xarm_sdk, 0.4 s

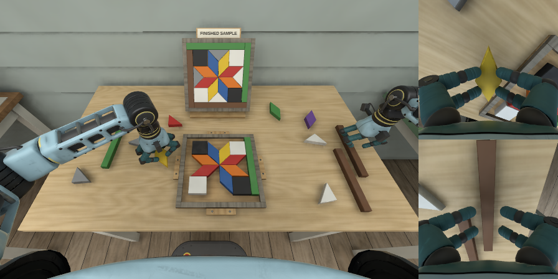R 482 -535 28, 0 0 -100, -5 -100 0, 33, tips 19 -25 109, 19 24 109, -19 24 109, -19 -24 109. L 424 166 46, 1 1 -100, 51 -86 0, 19, tips 19 18 108, 19 -17 109, -19 -18 109, -19 19 109. Base. Head 0 55. Camera 126 -1 568, 57 0 -82, 0 -100 0
right.set_servo_cartesian([481.7, -534.9, 27.6, -179.9, 0.0, -2.6])
right.set_gripper_position(249)
right.move_thumb(18.5, -24.5, 109.1)
right.move_index(18.6, 24.4, 109.2)
right.move_middle(-18.6, 24.1, 109.0)
right.move_ring(-18.6, -24.0, 108.9)
left.set_servo_cartesian([423.8, 165.6, 45.8, -179.8, -0.5, 30.8])
left.set_gripper_position(146)
left.move_thumb(18.6, 18.1, 108.4)
left.move_index(18.6, -17.4, 108.8)
left.move_middle(-18.6, -18.5, 109.0)
left.move_ring(-18.6, 19.4, 109.1)
base.move(0.0, 0.0, 0.0)
head.move(0.0, 55.0)

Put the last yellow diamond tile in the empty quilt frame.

right.set_servo_cartesian([481.7, -534.8, 27.6, -179.9, 0.0, -2.6])
right.set_gripper_position(248)
right.move_thumb(18.5, -24.6, 109.0)
right.move_index(18.6, 24.3, 108.5)
right.move_middle(-18.6, 24.1, 108.9)
right.move_ring(-18.6, -24.0, 108.8)
left.set_servo_cartesian([363.5, 32.9, 43.7, -180.3, -0.4, -8.8])
left.set_gripper_position(33)
left.move_thumb(18.6, 14.1, 105.8)
left.move_index(18.6, -11.3, 104.9)
left.move_middle(-18.6, -11.4, 105.0)
left.move_ring(-18.6, 12.4, 105.1)
base.move(0.1, -0.1, 0.0)
